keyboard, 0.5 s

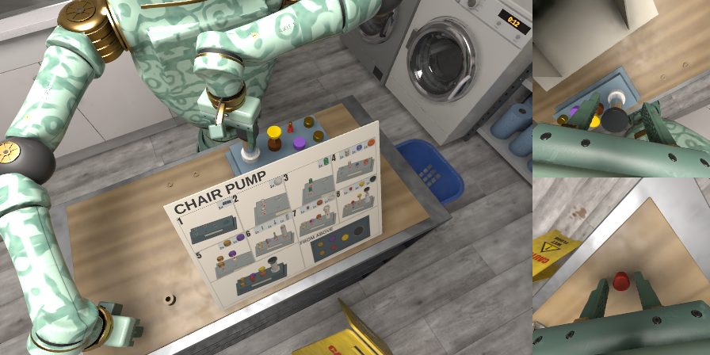R -319 695 18, 0 100 0, -100 0 10, 42. L -82 522 388, 0 100 0, -94 0 35, 65. Base. Camera 729, -3 87 49, 100 3 0

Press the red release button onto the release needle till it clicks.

R> f1 x28
